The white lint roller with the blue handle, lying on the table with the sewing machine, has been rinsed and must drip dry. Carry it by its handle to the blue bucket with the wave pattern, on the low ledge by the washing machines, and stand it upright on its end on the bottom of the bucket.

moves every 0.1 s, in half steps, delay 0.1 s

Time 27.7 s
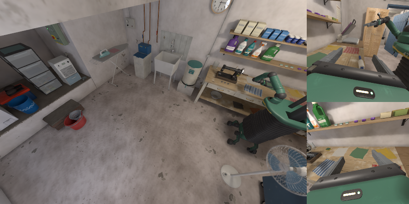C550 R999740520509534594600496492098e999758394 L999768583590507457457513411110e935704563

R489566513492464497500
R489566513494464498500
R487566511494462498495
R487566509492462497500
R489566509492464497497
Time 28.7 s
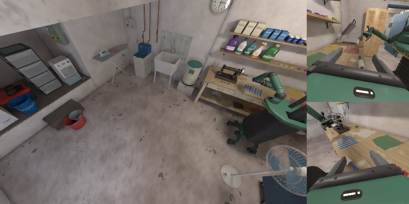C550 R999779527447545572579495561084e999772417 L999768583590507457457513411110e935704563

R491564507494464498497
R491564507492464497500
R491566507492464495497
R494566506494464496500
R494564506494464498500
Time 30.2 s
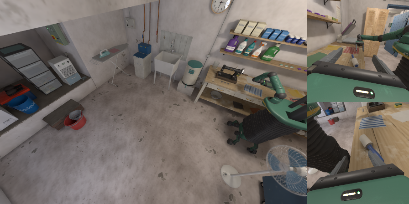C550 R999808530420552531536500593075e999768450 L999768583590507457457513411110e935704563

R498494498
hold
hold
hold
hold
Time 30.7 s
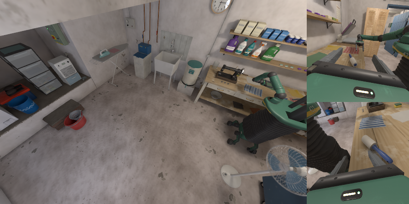C550 R999808530420552531536500593075e999768450 L999768583590507457457513411110e935704563

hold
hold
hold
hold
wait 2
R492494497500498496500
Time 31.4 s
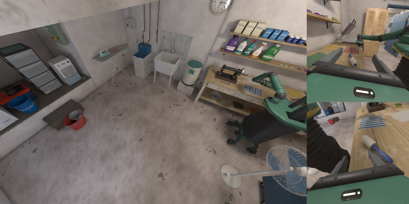C550 R999808530420552531536500593075e999768450 L999768583590507457457513411110e935704563

R490492497499498490500
R492494503497498482500
R495498514496496474500
R497500520494494467500e507480509
R498498524493494463500
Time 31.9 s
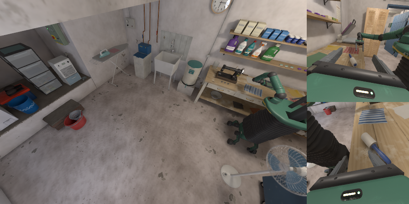C550 R999808533432569525532496595075e999765449 L999768583590507457457513411110e935704563

R500498524493494461500
R498498524493494461500
R498496524493494461500
R500494524495494464500
R500496524495494464500
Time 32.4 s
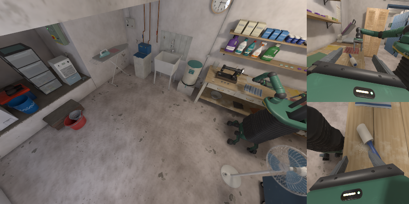C550 R999808539457588517525494597075e999755453 L999768583590507457457513411110e935704563

R500496524493494461500
R502494524493494461500
R500492524493494461500
R500492524493494461500e499466542
R502492524495494462500e497468544
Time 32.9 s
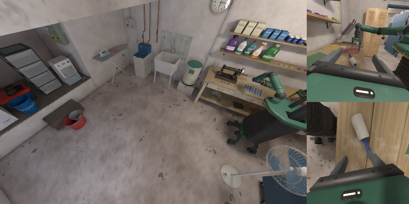C550 R999807547493599508516493598075e999744462 L999768583590507457457513411110e935704563

R502490524495494464500e494466548
R502490524493494463500e490468555
R502490524493494461500e486470559
R502490524493494461500e481468561
R500490524493494461500e480476559
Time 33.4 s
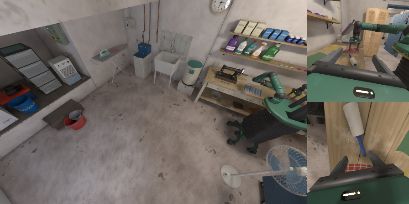C550 R999806554528596502509496600075e999736476 L999768583590507457457513411110e935704563

R500486522493494463500
R500488522495494466500
R501490518494494469500
R501490512496496478500
R499494508497498488500
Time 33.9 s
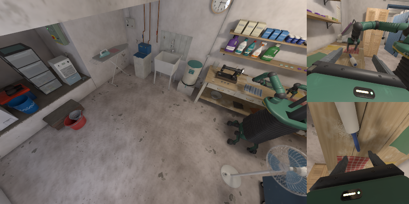C550 R999803559551586499504499600075e999731490 L999768583590507457457513411110e935704563

R500496502498498494500
hold
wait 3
R500498498
R500498496
hold
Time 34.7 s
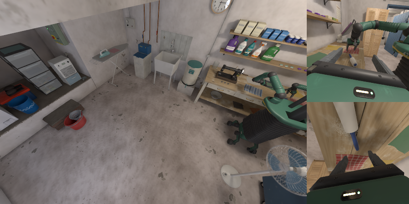C550 R999803559553585499503500600075e999731491 L999768583590507457457513411110e935704563

hold
hold
R504510498
R508526497
R512550497500502500500
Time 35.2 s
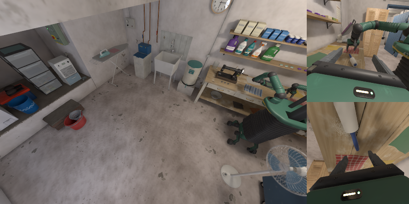C550 R999806559553585498503500600075e999732491 L999768583590507457457513411110e935704563

R518566497e502542500
R518570495e502546500
R516566495502500500500e500542500
R512552497
R508538499
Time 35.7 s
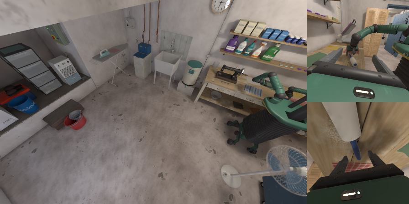C550 R999825559553585498504500600075e999742491 L999768583590507457457513411110e935704563

R502524498
R500512498
R500502498
hold
hold
R498498498500500500460
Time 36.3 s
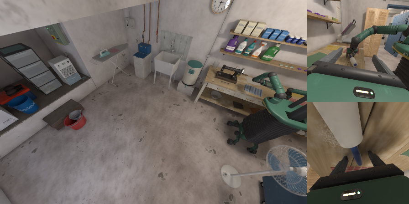C550 R999828559553585498504500600075e999744491 L999768583590507457457513411110e935704563

R498498498500500500460
R500498500500500500460
R500496500500500500460
R498496498500500500460
hold
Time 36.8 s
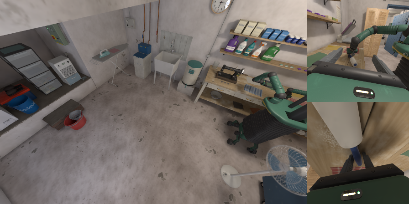C550 R999828559553585498504500600021e999744491 L999768583590507457457513411110e935704563

hold
hold
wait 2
R498488498500500502507 L493498483502500502500
R494476500502500506500 L486502469504498506500
R486460499501500510500 L477512456507494513500
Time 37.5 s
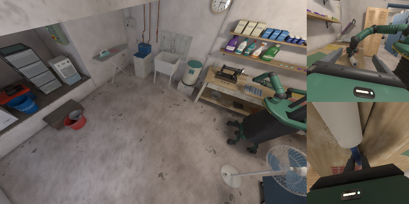C550 R999826559551586499504500600021e999743491 L999769581590509458457513411110e934701561

R476446496501500514500 L470524448511492519500
R466432498501500518500e507476488 L462532439512492523500
R458428499501500520500 L457538431512490527500
R452430500500500522500 L455540429514490529500
R444432500500500522500 L455540431514490529500
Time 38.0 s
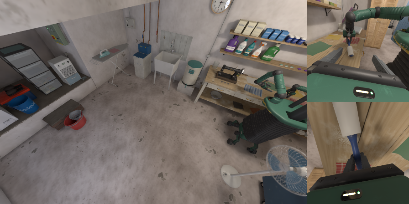C550 R999810559537593500503499600022e999735487 L999778564589532469463514408110e932686551

R436436499498500522500 L461534437512492525500
R432442501499500520500e493492512 L464530445510494523500
R430446501501496518500e493492512 L475522460507496517500
R432446501501490516500 L484512475503498510500
R440440502499484512500 L491504489502498506500
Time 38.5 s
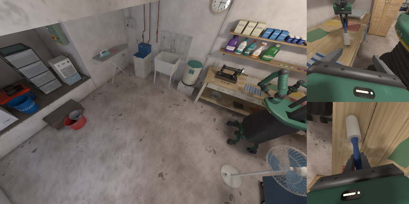C550 R999794559520598501500499600022e999730489 L994785552584549478467516407110e932678541

R448436498499478508500e487448507
R469440490500474504500
R494450477500470500500
R525464464502470498500 L500496496
R550474452502470496500
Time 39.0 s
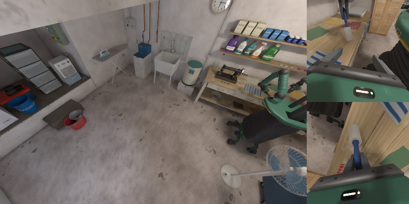C550 R999781556518598505475499597021e999721483 L993786552584551479467516407110e932677541

R569480441505472490500
R579482436507474486500e529504402
R583482434509476485500
R583482434509476483500
R583482432509476481500
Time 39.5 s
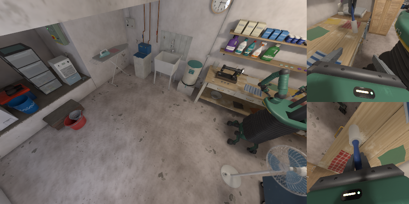C550 R999776537528594519449497586021e999721455 L993786552584551479467516407110e932677541

R581480434509478481500e496516385
R573482441509480481500e490522393
R562484450509484485500e485522409
R543488463505488488500e487518437
R526492478502492494500
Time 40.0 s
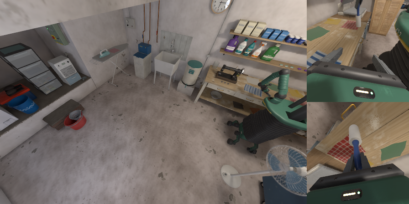C550 R999773525537588531437499577021e999727428 L994785551584551479467516407110e932677541

R511494491
hold
R496496500500500498500
hold
hold
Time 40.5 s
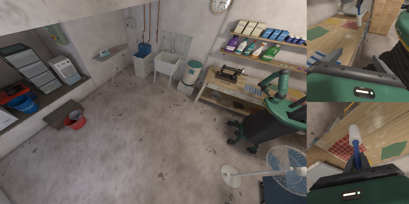C550 R999773524538587532435500576021e999727426 L994786552584551479467516407110e932677541

R498496498
hold
hold
L496496498
hold
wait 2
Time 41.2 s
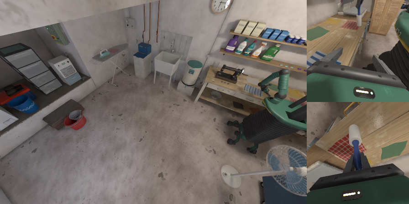C550 R999773524538587532435500576021e999727426 L993785552584551479467516407110e932677540

R498496498500500500490
hold
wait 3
R496496500
hold
hold
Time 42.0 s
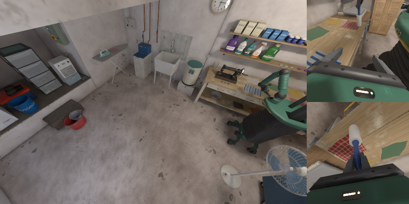C550 R999773524538587532435500576021e999727426 L993785552584551479467516407110e932677540

hold
hold
hold
R496494500
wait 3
B500502501
B498508504
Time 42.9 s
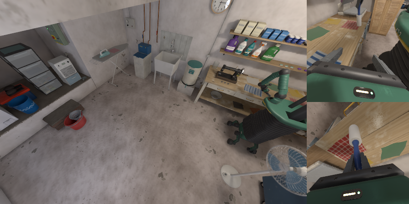C550 R999773524537587532435500576021e999727427 L993785552583551479467516407110e932677540

B496517508
B494527511
L486498503 B492535515
B490543519
B489549522
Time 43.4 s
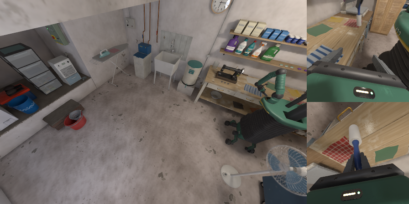C550 R999773536535587534431500572021e999726437 L968785556585551484472516405110e911677541

B488554524
B486558527
B485562528
B485564529
B485565529
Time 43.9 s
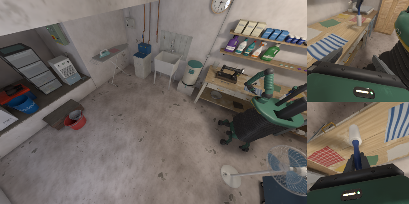C550 R999773552532587537424500565021e999727454 L928785560586551492482516403110e869677539

B484564529
B485562529
B486559527
B487555525
B488550523
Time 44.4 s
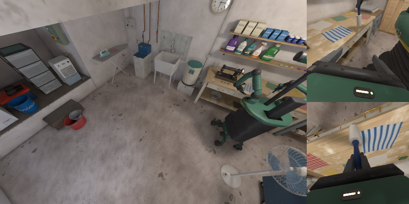C550 R999773565528587541418500557021e999727468 L883785559586550501492516402110e827677532

B490544520
B492536516
B494528512
B496520509
B498511505
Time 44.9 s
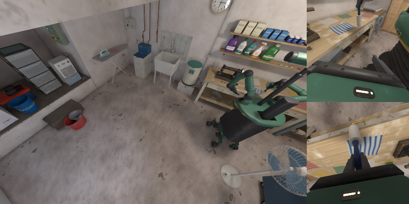C550 R985772570526587542415500552021e999727474 L857785557586550506498516401110e804677527

R508500499500500502500 B499504502
B500505504
B501513508
B501521512
B501529516
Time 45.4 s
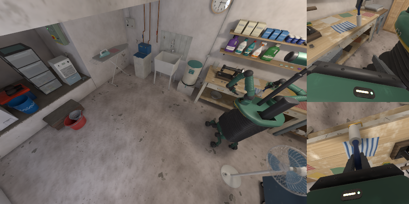C550 R977774574523587543413499549021e999727478 L850785557585551509501516401110e797677525

B501535520
B501541524
B501546528
R498496496 B501551531
B501555534
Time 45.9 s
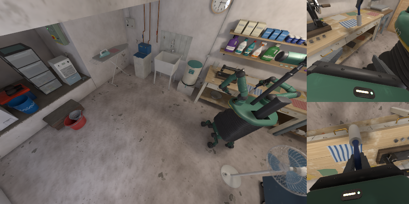C550 R942773585520587545409500541021e973727493 L817785556584551517510516402110e767677520

B500560536
B500564538
B501566540
B501568541
B500569542
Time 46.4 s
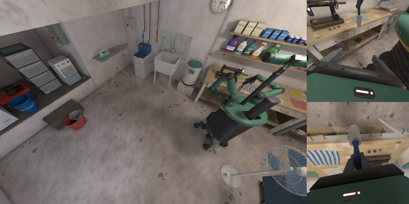C550 R887773597513587547404500527021e932727510 L768785549581551530525516405110e724677505

B500569542
B501569542
B501568541
B500566540
B500563538
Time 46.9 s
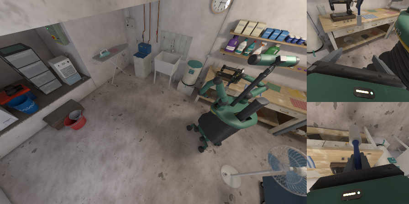C550 R822773599504587549400500509021e886727521 L713785531574551544542516410110e682677482

B501560536
B501556534
B501551531
B501545527
L506496500 B501540524
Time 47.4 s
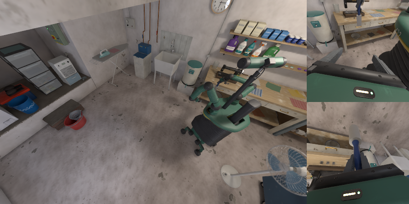C550 R780773594499587549400500498021e849727524 L680785514569550552551516416110e651677460

B500534520
B500527516
B501520512
B501513508
hold
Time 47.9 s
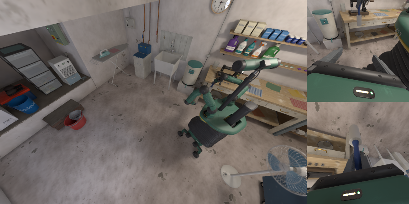C550 R759773589496587549400500492021e832727524 L664785504566550556556516419110e638677449

B501503502
B504507503
B507513505
B510519507
B513526510
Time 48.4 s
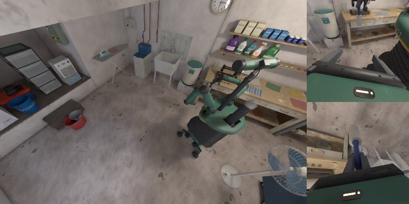C550 R750773591494587549401499490021e824727525 L656785504565551557558516420110e632677447

B516531512
B518536514
B520540516
B523544518
B525548520
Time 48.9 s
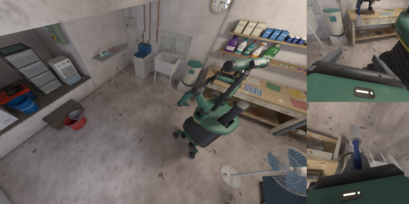C550 R719773589492587548401500484021e796727529 L630785497561551560562516423110e608677439

B526552521
B528555522
B529558523
B530560524
B531562525
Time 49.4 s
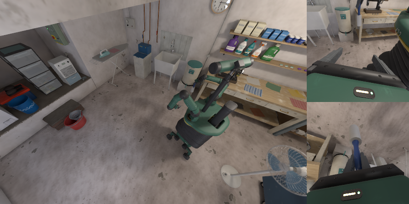C550 R671773585488587547403500476021e753727532 L591785485556551566569516429110e573677425

B532562525
B531563525
B531563525
B531562525
B531560524
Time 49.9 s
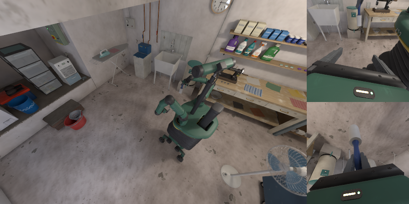C550 R612773573483587546406500466021e704727530 L543785466549551571576516437110e537677407

B529558524
B528556523
B527553521
B525549520
B523545518
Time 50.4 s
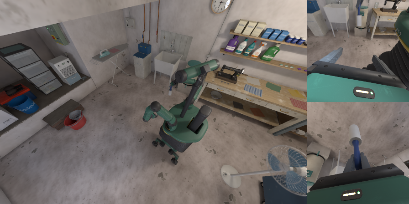C550 R572773562480587545409500458021e663727524 L511785449543551575581516443110e506677387

B521541516
B519537515
B516531513
B513526510
B510520508
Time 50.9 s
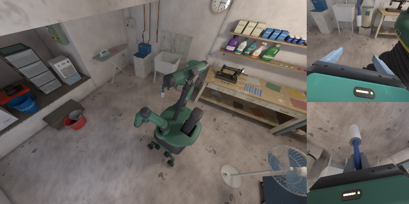C550 R542773550477587543412500453021e637727519 L488785434539550577584516448110e488677374

B508514506
B505509504
hold
B502503501
B506506502
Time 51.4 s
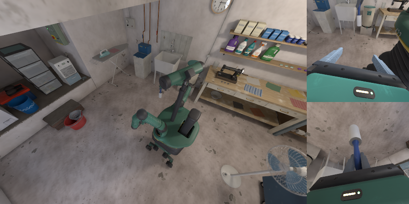C550 R537773549476587543412500452021e630727517 L484785432538551578584516449110e483677370

B511512504
B515517505
B518522507
B522527508
B526530510
